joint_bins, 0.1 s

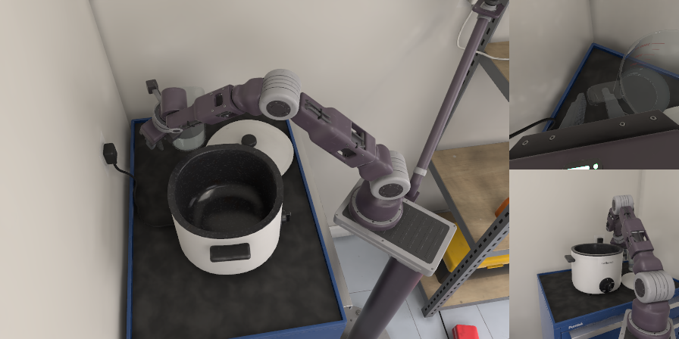R joints -34 43 -8 81 -24 35 53, 669 173 71, 49 -9 -87, -12 -99 4, 35. Camera 5 651 932, 36 -50 -79, -81 -59 0

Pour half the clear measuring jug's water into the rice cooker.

128 128 128 128 128 128 128 82
